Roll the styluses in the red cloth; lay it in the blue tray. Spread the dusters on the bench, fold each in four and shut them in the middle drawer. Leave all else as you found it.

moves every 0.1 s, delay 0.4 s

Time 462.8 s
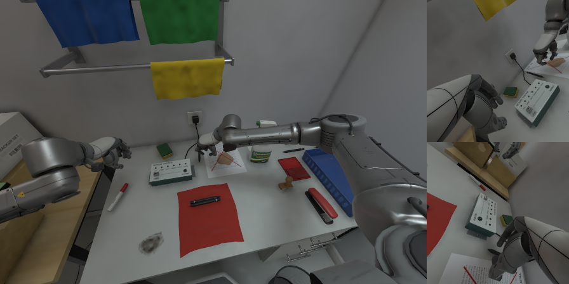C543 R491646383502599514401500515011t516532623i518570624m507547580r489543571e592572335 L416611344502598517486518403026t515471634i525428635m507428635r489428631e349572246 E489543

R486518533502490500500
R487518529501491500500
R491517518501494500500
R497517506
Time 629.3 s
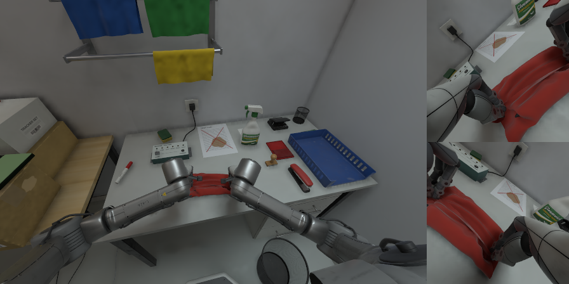C543 R523665351502599486487514598000t517544635i526554636m507550634r489553632e594634282 L471665351499599486496486401000t518454634i525447635m507445636r489448631e399619279 E489543

Rt500498500 Lt500502500i500491499m500498500r500497500
Ri499503500 Lm500501500
Ri500504500 Lt500499500i500496500m500502500
Rt500504499i500501500m500499500r500497500 Li500498501
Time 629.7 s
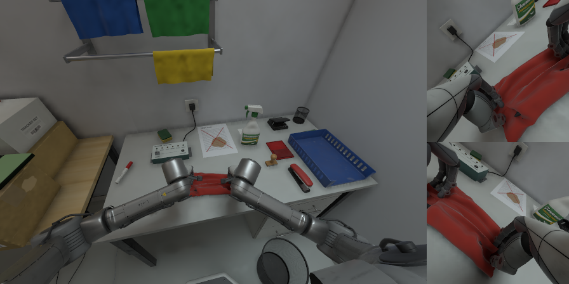C543 R523665351502599486487514598015t516534634i525567635m507563635r489568632e594634282 L471665351499599486496486401017t516466634i525435635m507432635r489434631e399619280 E489543

Rt501508498i500497499m500497499r500496500 Li500499501m500501500
Rt501513497i500494499m500496499 Li500496501r500499500
R501495499501500500500t500509497 L498495499501500500500t500495499i500499500m500502499r500502500
R503488500502500500500t499503499i500499500m500499500 L496489499502500500500t500501500i500503501m500499500r500499500
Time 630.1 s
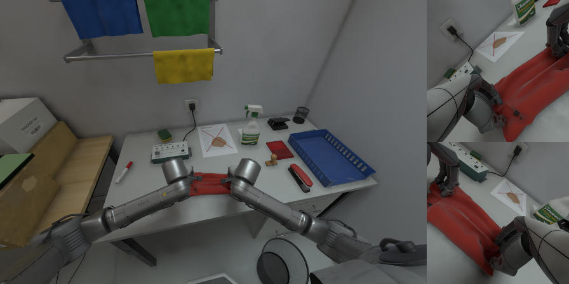C543 R523665351502599486487514598020t516533634i524571634m506567635r489568632e594634282 L471665351499599486496486401021t516467634i525428634m507431635r489432631e399619280 E489543

R503483500502500500500t498489503i501503502m500505501r500502500 L495484498503500500500m500499500
R503483499502500500500i501503502r500505500 L495483498i500504500e492493502
R502487499502500500500 L496487499501500500500
hold
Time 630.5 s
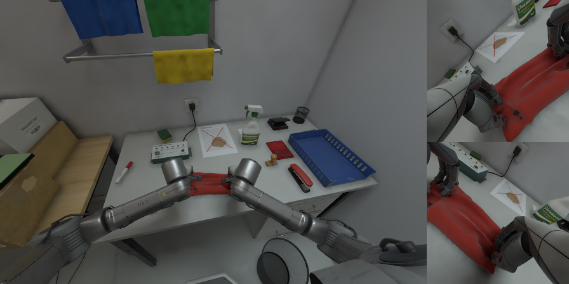C543 R523664351502599487487513598003t518545631i524566633m506563634r489564631e595634281 L470663351499599486496486401019t516465634i525428635m507432635r489432631e399619279 E489543

Li500499500
Rt500499500
L500499499
hold
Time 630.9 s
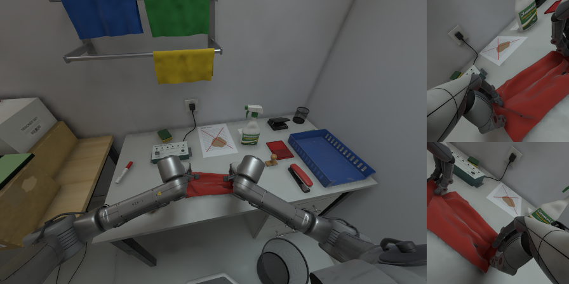C543 R524658351501599490487510599019t516534634i525569635m506568635r489569631e596633282 L469658351499599489496489401020t516467634i525432635m507431635r489431631e396617280 E489543

Rt500499500m500501500r500501500 Lt500501500i500499500m500499500r500499500
R497498493503500500500t499496500i500504500m500504500r500504500 L495497496501501500500t499505500i500495500m500496500r500495500
R492497484507501501500t499492500i500507500m500508500r500508500 L490494493502503499500i500493500m500495500
R488496478510502501500t499491500i500509500m500509500r500509500 L485491490503504499500
R487496477511502501500 L484491489503504500500i500496500
R487497477511502501500 L484491489502504500500
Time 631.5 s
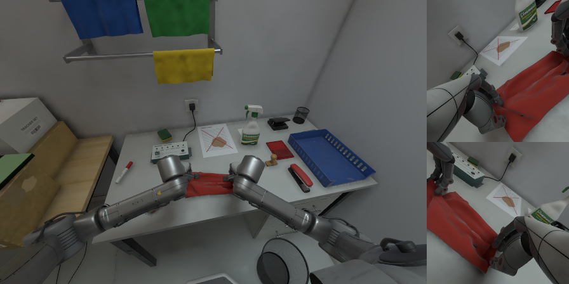C543 R524658351501599490487510599020t516532634i525569635m506569635r489570632e596633282 L469658351499599489496489401021t515468634i525431635m507430635r489430631e396617280 E489543

R487498477510501501500 L485491490502504500500i500500501
R487498477510501501500e496508481 L485491490502505499500
R488497477510502501500e496507481 L485492490502505499500i500502500
R488497477511502501500 L484492490502505500500i500502499
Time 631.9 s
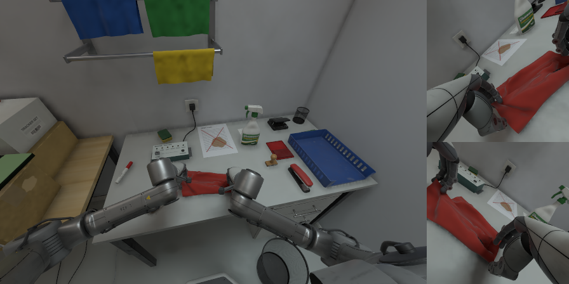C543 R520657344500600504489496599038t514523634i525578636m506578635r489579632e595636275 L463655348499600493491493401031t515472634i525424635m507426635r489426631e390616276 E489543

R488498478511501501500 L485491490503504500500i500503499
R487498478511501501500 L485491490503504500500
R488498478510502501500 L485492490502504499500
R491498484507501501500 L489494492501503500500i499501500
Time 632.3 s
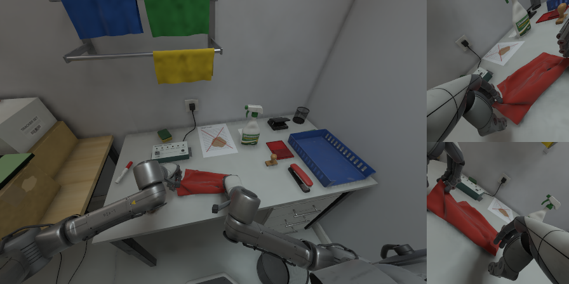C543 R515656335499598518492482598039t514523634i525579636m506579635r489579632e593640267 L457652344500600496484496401031t515472634i525424636m507426635r489426631e382614270 E489543

R496499492 Le492493498
hold
R501501500500500500500 L501499501500500500500
hold
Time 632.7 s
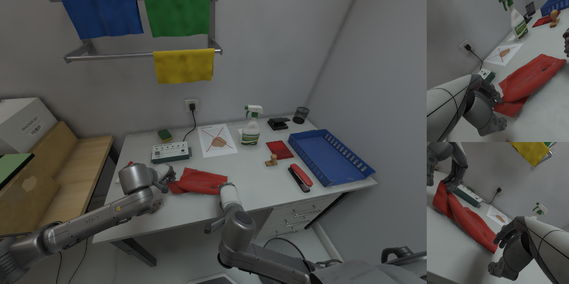C543 R510655328498594533494467594039t514523634i525579636m506579635r489579632e590642257 L451648341500600500478500402030t515473634i525426635m507426635r489426631e375610264 E489543

hold
hold
Rt501505500i500507500m500502501 Li501500500
Rt504523499i501526499m500516504r500508501
